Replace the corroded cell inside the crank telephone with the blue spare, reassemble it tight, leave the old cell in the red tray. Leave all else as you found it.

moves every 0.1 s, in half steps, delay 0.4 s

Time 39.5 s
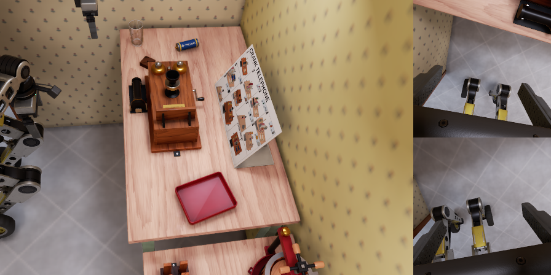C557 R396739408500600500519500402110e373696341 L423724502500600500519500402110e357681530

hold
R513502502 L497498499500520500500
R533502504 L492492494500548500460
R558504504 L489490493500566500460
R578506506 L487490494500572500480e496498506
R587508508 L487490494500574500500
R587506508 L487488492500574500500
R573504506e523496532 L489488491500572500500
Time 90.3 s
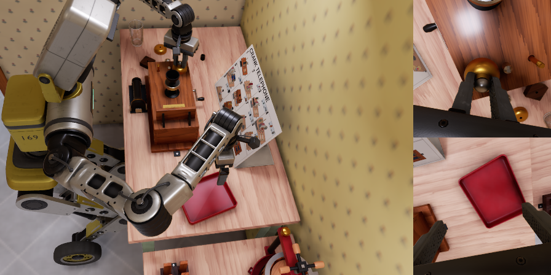C557 R531741379500600500516500401110e488697322 L499749488500600500402500519022e445700535

L500500500500388500500
L500500500500388500500
L500500500500388500500e495488497
L500500500500388500500
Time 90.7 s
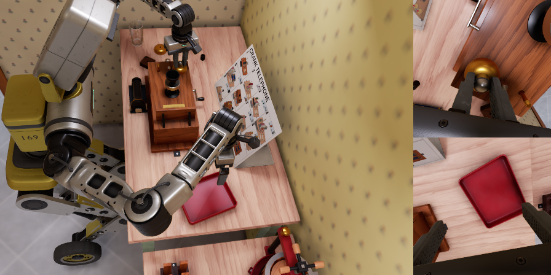C557 R531741379500600500516500401110e488697322 L499749488500600500420500440022e445697534

L500500500500390500500
L500500500500390500500e494484496
L500500500500388500500
L500500500500388500500
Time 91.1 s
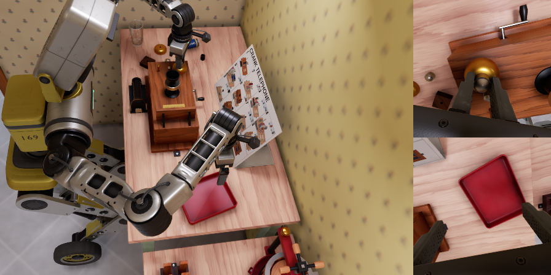C557 R531741379500600500516500401110e488697322 L499748488500600500492500400022e444695534

L500500500500388500500e494484496
L500500500500388500500
L500500500500388500500
L500500500500388500500e496482493
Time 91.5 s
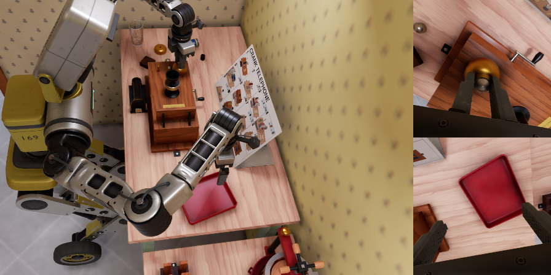C557 R531741379500600500516500401110e488697322 L499748488500600500568500427022e443692533

L500500500500390500500
L500500500500396500500
L500500500500422500500e496486493
L500500500500456500512
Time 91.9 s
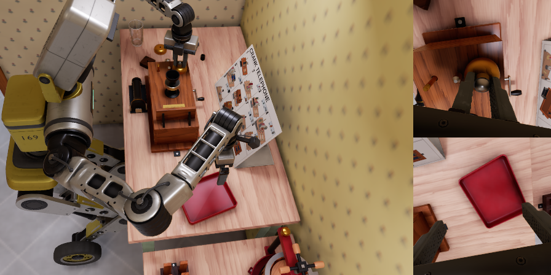C557 R531741379500600500516500401110e488697322 L499748488500600500600500501022e442689532

L500500500500480500500
hold
hold
L500500500500510500500
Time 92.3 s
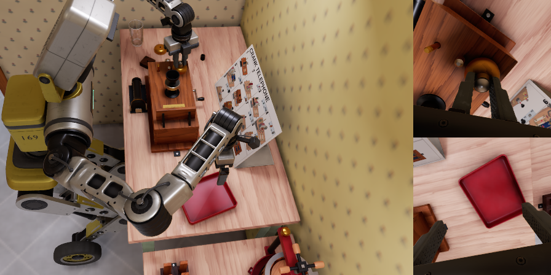C557 R531741379500600500516500401110e488697322 L499748488500600500583500556035e441686530

L500500500500548500500
L500500500500588500500
L500500500500606500500e504514507
L500500500500610500500
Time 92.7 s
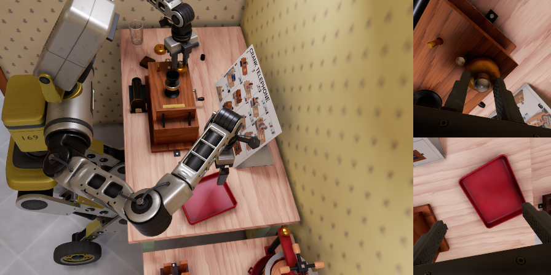C557 R531741379500600500516500401110e488697322 L499748488500600500583500556034e441686530

L500500500500612500500
L500502500500612500500e504514505
L500500500500612500500
L500500500500612500500
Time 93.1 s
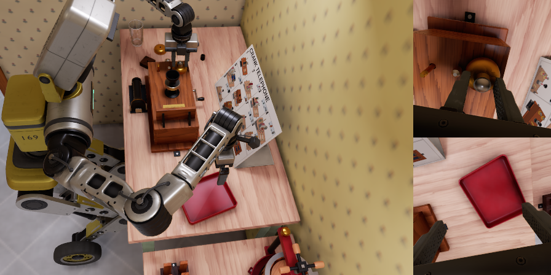C557 R531741379500600500516500401110e488696322 L499748488500600500599500487034e442689532

L500500500500610500500e503512503
L500500500500610500500
L500500500500612500500
L500500500500612500500e503510503
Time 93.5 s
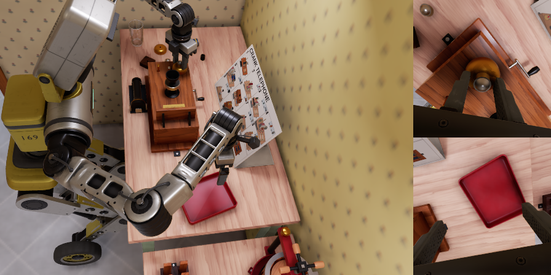C557 R531741379500600500516500401110e488696322 L499748488500600500556500417034e443693533

L500500500500610500500
L499500498500610500500
L500502500500612500500e503510503
L500500500500612500500
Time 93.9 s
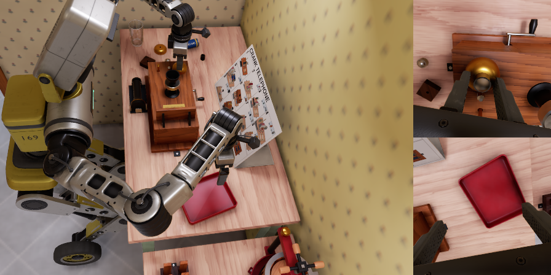C557 R531741379500600500516500401110e488697322 L499748488500600500477500403034e444695534

L500500500500612500500
L500500500500610500500e501512504
L500500500499610498500
L500500500499612498500e501506502
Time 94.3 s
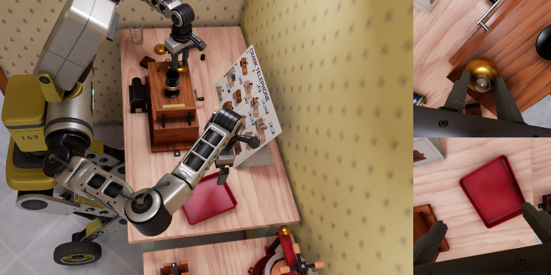C557 R531741379500600500516500401110e488696322 L499748488500600500413500451034e445698535

L501500502500612500500
L500500500502612499500
L500500500500612500500e503508501
L500500500500610500500
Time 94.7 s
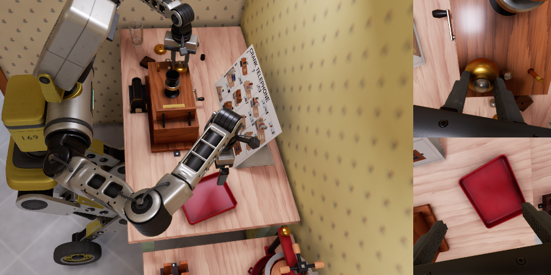C557 R531741379500600500516500401110e488696322 L499748488500600499405500532034e445700535

L500500500500610500500
L500502500500612500500e501508502
L500500500500612500500
L500498500500606500500
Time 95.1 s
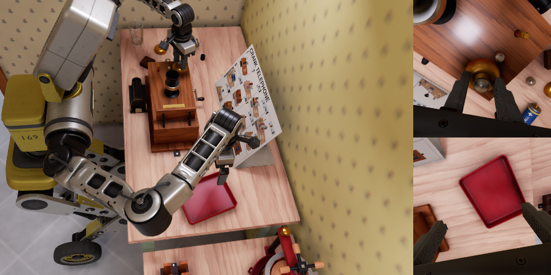C557 R531741379500600500516500401110e488696322 L499748488500600500460500591034e446702536

L500500500500576500500
L500500500500544500466
L500500500500520500500
hold
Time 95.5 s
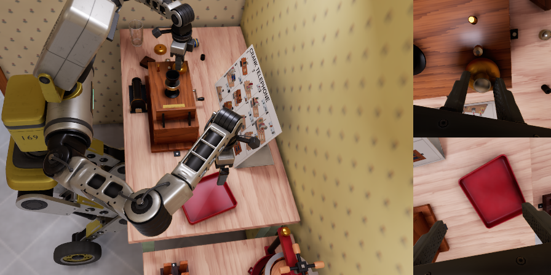C557 R531741379500600500516500401110e488697322 L499748488500600500539500592034e447704536

L500500500500502500500
hold
hold
L500500500500452500500e496490499
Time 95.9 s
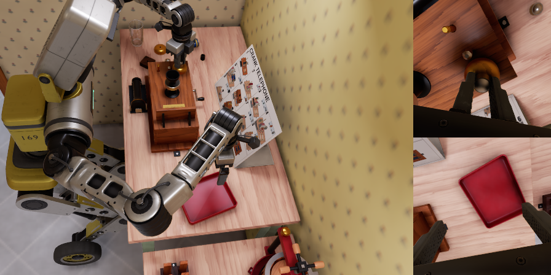C557 R531741379500600500516500401110e488697322 L499748488500600500557500582021e447705536

L500500500500406500500
L500500500500390500500
L500500500500390500500e497488499
L500500500500388500500
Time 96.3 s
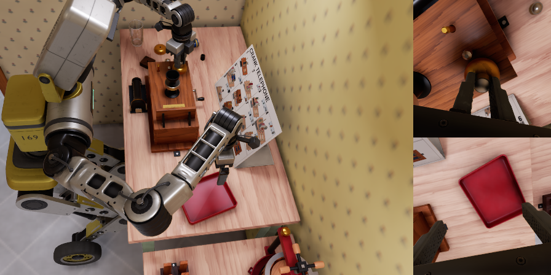C557 R531741379500600500516500401110e488697322 L499748488500600500546500589021e447704536

L500500500500388500500
L500500500500388500500e496490499
L500500500500388500500
L500500500500390500500
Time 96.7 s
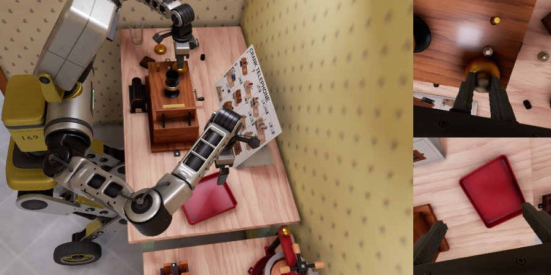C557 R531741379500600500516500401110e488696322 L499748488500600500466500594021e446702536

L500500500500390500500e495486497
L500500500500388500500
L500500500500388500500
L500500500500388500500e496490499
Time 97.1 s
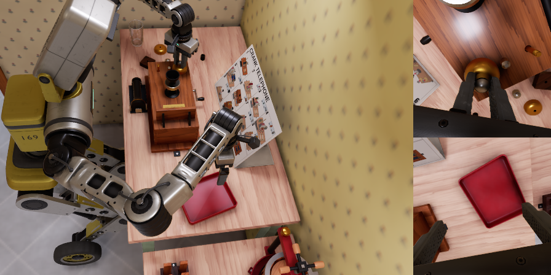C557 R531741379500600500516500401110e488696322 L499748488500600500408500538021e446701535

L498500501500388500500
L498500501500388500500
L498500501500388500500e495486497
L498500501500390500500
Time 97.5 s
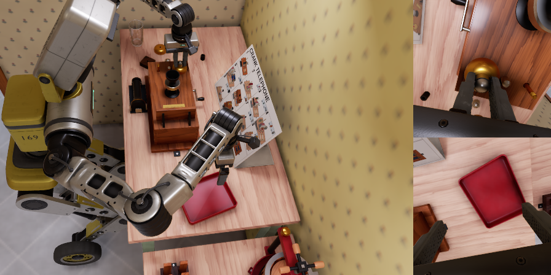C557 R531741379500600500516500401110e488697322 L499748488500600500410500457021e445698535

L498500501500390500500
L498500501500388500500e496486495
L498500501500388500500
L498500501500388500500
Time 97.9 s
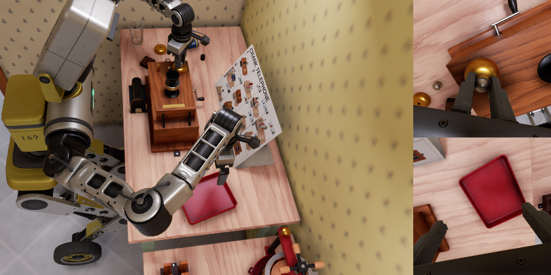C557 R531741379500600500516500401110e488696322 L499748488500600500471500404021e444695534

L497500499500388500500e496486495
L497500499500388500500
L497500499498390501500e494482494
L499500498498390501500
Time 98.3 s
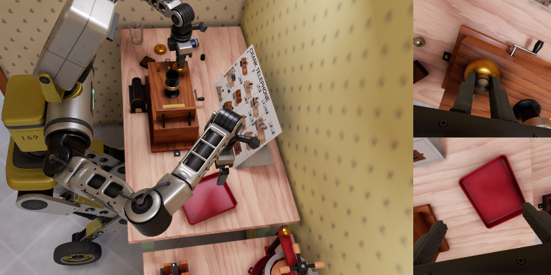C557 R531741379500600500516500401110e488697322 L499748488500600500551500414021e443693533

L499500498500388500500
L499500498500388500500e496482493
L499500498500394500500
L499500498500424500500
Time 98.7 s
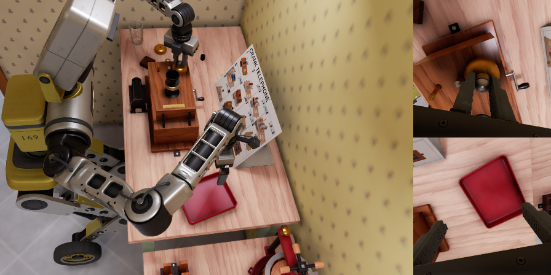C557 R531741379500600500516500401110e488697322 L499748488500600500598500480021e442689532

L499500498500456500514
L499500498500480500500
L500500500
hold
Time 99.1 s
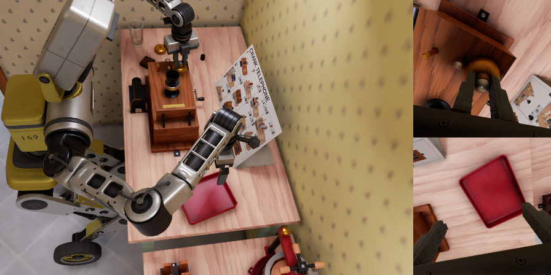C557 R531741379500600500516500401110e488696322 L499748488500600500586500551021e442686531

L501500502500508500500
L500500500500546500500e500502500
L500500500500588500500
L500500500500608500500
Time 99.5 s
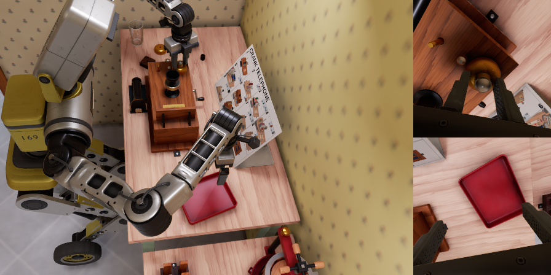C557 R531741379500600500516500401110e488696322 L499748488500600500581500558035e442686530

L500500500500610500500e504516507
L500500500500610500500
L500500500500612500500
L500502500500612500500e504514505
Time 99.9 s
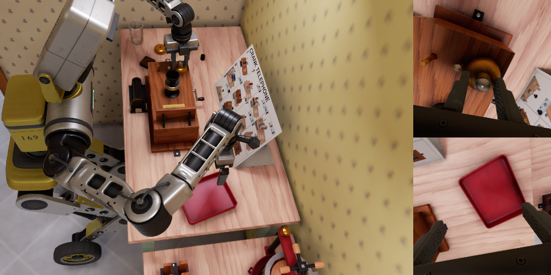C557 R531741379500600500516500401110e488697322 L499748488500600500600500508035e442689532

L500500500500610500500
L500500500500610500500
L501500502500610500500e503512503
L500500500500612500500
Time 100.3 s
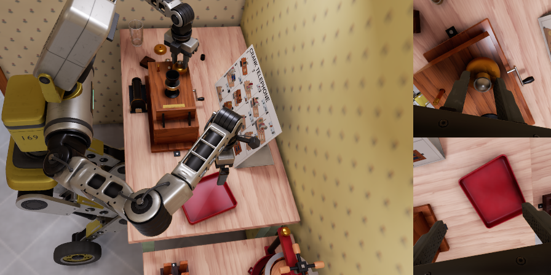C557 R531741379500600500516500401110e488697322 L499748488500600500573500431035e443692533

L500500500500612500500
L500500500500610500500e504506501
L500500500500610500500
L500500500502612499500
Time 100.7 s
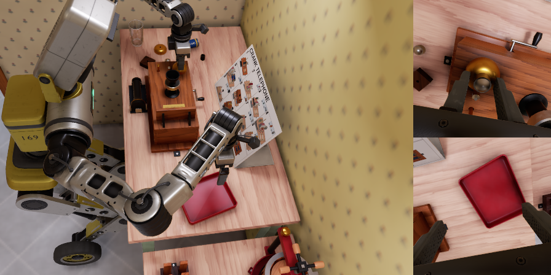C557 R531741379500600500516500401110e488697322 L499748488500600500499500400035e444695534

L500502500500610500500
L500500500500610500500e503508501
L500500500500610500500
L500498500500612500500
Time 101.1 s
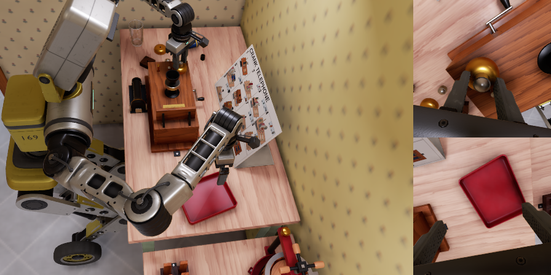C557 R531741379500600500516500401110e488697322 L499748488500600500425500434035e444697535

L500500500500612500500e503508501
L500500500500610500500
L500500500500610500500
L500500500500610500500e503508501
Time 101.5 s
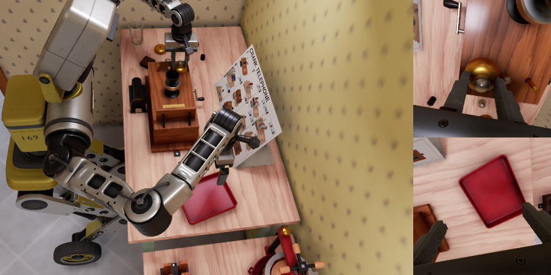C557 R531741379500600500516500401110e488697322 L499748488500600500400500510035e445700535

L500500500499610498500
L499500498499612498500
L500502500500612500500e503506501
L500500500500610500500
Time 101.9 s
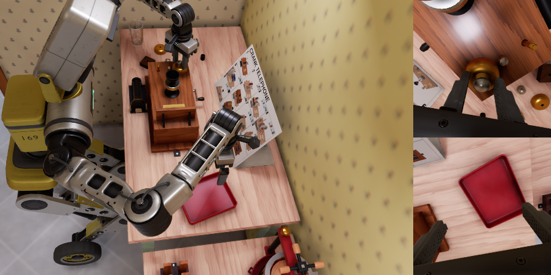C557 R531741379500600500516500401110e488697322 L499748488499600500440500580035e446702535

L500500500500604500500
L501500502500576500500
L500500500500544500465
L500500500500520500500
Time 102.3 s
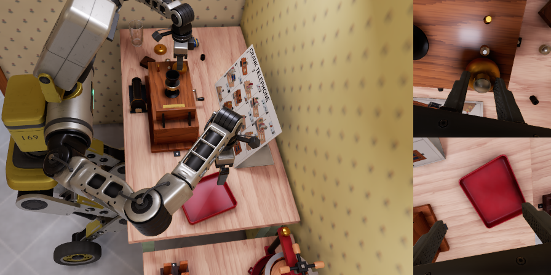C557 R531741379500600500516500401110e488696322 L499748488500600500518500598035e446704536

L500500500500508500500
hold
hold
hold
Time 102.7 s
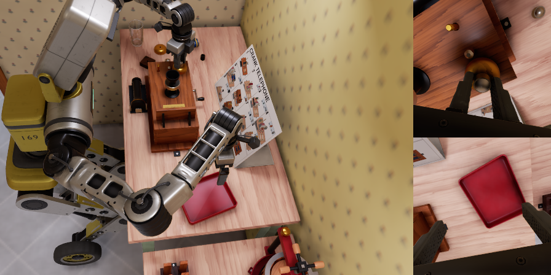C557 R531741379500600500516500401110e488696322 L499748488500600500555500584022e447705536

hold
L500500500500454500500e497490499
L500500500500408500500
L500500500500390500500
L500500500500390500500e497488497
L500500500500390500500
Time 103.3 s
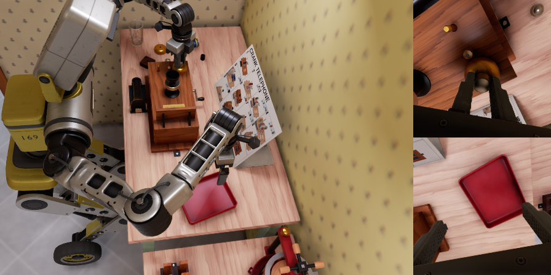C557 R531741379500600500516500401110e488696322 L499748488500600500552500585022e447704536

L500500500500388500500
L500500500500388500500e497488499
L500500500500388500500
L500500500500390500500
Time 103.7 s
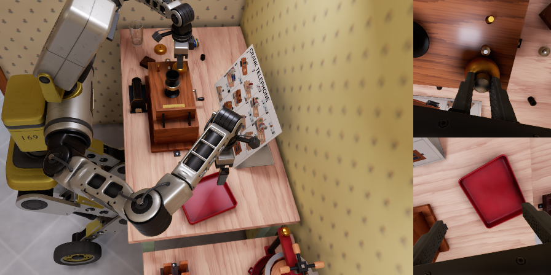C557 R531741379500600500516500401110e488697322 L499748488500600500474500597022e446702535

L500500500500390500500e497490497
L500500500500388500500
L500500500500388500500
L500500500500390500500e495484497
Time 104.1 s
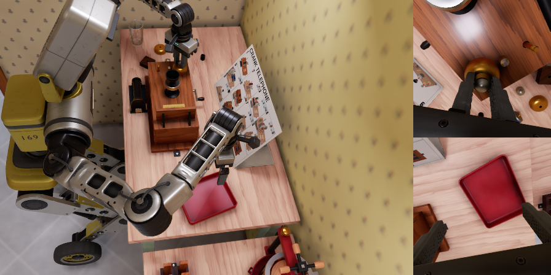C557 R531741379500600500516500401110e488696322 L499748488500600500411500546022e446701535

L500500500500390500500
L498500501500388500500
L498500501500388500500
L498500501500390500500e495486497
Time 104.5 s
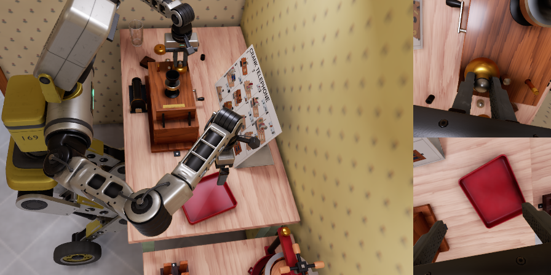C557 R531741379500600500516500401110e488697322 L499748488500600500406500466022e445698535

L498500501500390500500
L498500501500388500500
L498500501500388500500e494486496
L498500501500390500500
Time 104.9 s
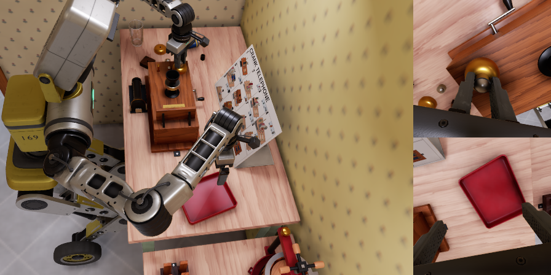C557 R531741379500600500516500401110e488697322 L499748488500600500462500407022e444696534

L497500499500390500500
L497500499500388500500e494484496
L499500498500388500500
L499500498500390500500e494482494
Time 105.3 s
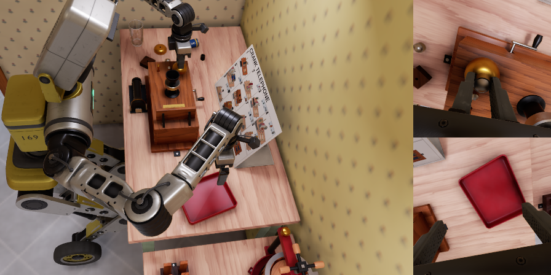C557 R531741379500600500516500401110e488697322 L499748488500600500543500410022e443693533

L500500500500390500500
L500498500500390500500
L500496500500394500500e494480494
L500496500500422500500
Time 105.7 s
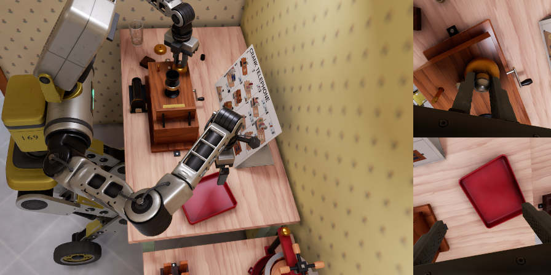C557 R531741379500600500516500401110e488697322 L499748488500600500596500471022e442689532

L500496500500456500500
L500498500500482500500
hold
hold
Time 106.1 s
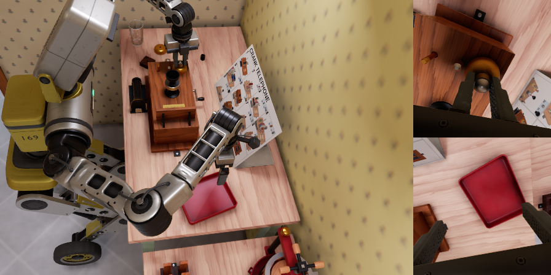C557 R531741379500600500516500401110e488696322 L499747488500600500588500547022e442686530

L500480500
L501462502
L508458512500506500500
L517468528500512500500
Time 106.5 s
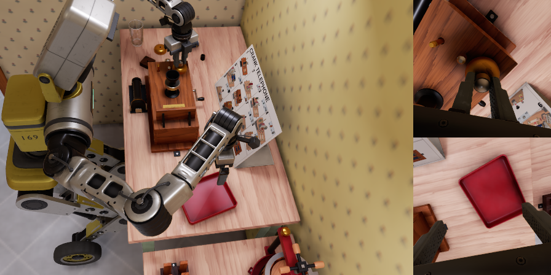C557 R531741379500600500516500401110e488696322 L499747488500600500582500558022e441686530

L532488553500518500500
L545506574500524500500
L550524583502526499500e511522507
L549534581501528497500e515530508
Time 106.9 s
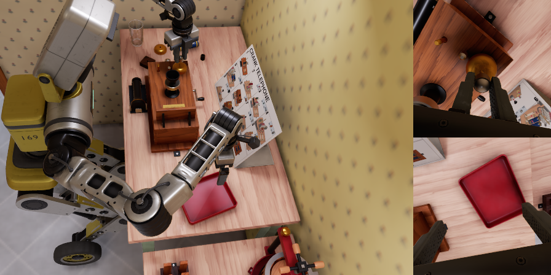C557 R531741379500600500516500401110e488696322 L500740489500600500583500555022e441685530

L544550572501528497500e520540510
L537566562500526500500e520544510
L530582547500526500500e520542508
L522594535502528499500e517542507
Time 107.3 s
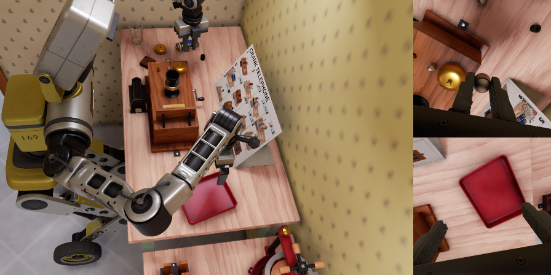C557 R531741379500600500516500401110e488697322 L510742505500600500592500540022e443690532

L514602523502530499500e514540506
L509598514499528498500e514536504
L504578507499518498500
L501554502500510500500
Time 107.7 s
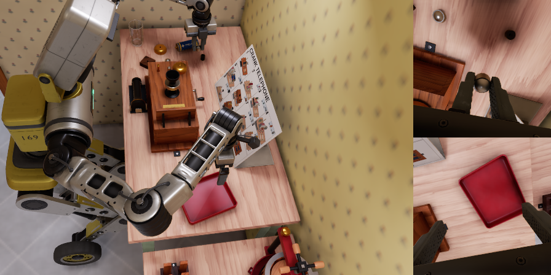C557 R531741379500600500516500401110e488696322 L517758517500600500598500520022e448699534

L500528500500506500500
hold
hold
hold
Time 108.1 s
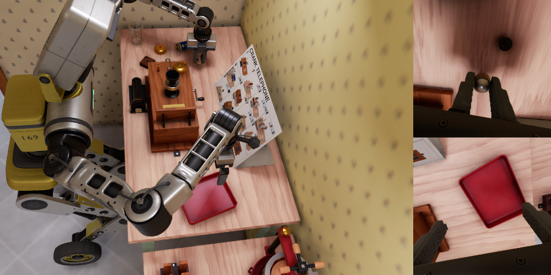C557 R531741379500600500516500401110e488697322 L519777520500600500600500503022e450706534

hold
L500510500
L500518500
L500518500
L500512500500500500515
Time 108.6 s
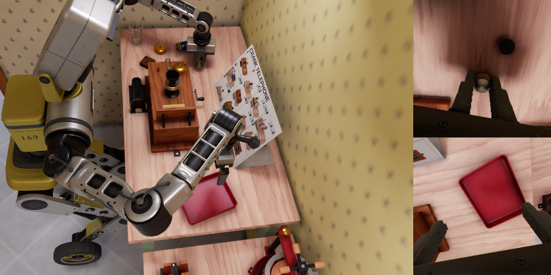C557 R531741379500600500516500401110e488697322 L519779520500600500600500501022e450706534

hold
L500502500
hold
hold
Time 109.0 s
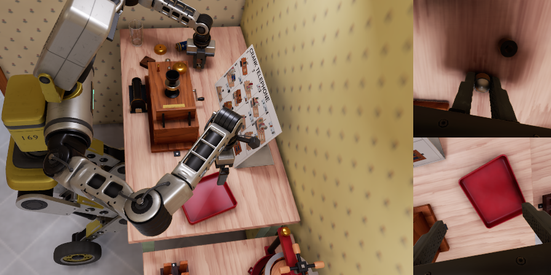C557 R531741379500600500516500401110e488697322 L519782520500600500600500501025e451708534

hold
L499478498
L499452498500502500539
L499428496500510500500
L495418491500518500500
L487416479500524500500
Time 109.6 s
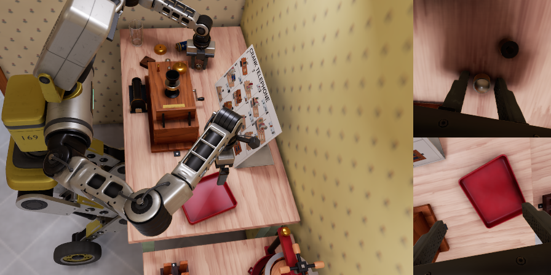C557 R531741379500600500516500401110e488697322 L519781520500600500600500501037e451707534

L479422467500528500500
L472430452500530500500
L464438442500530500500
L457450432500532500500e485474499
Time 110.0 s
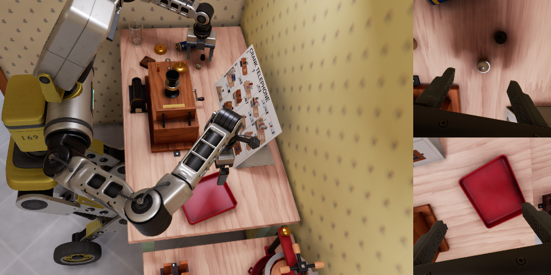C557 R531741379500600500516500401110e488697322 L517764518500600500599500489076e447702535

L455460426501532502500e490474495
L454468422501530502500e496478493
L454474424498528501500
L464482440498522501500
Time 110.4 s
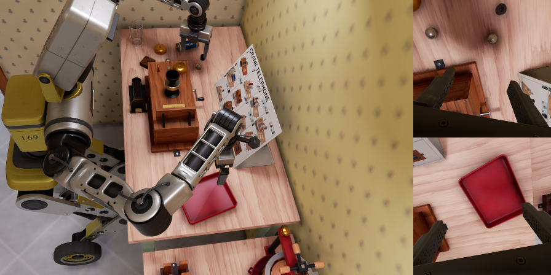C557 R531741379500600500516500401110e488696322 L510751506501600500594499467076e444697535

L474490460499516503500
L488496481
L496498495500502500500
hold
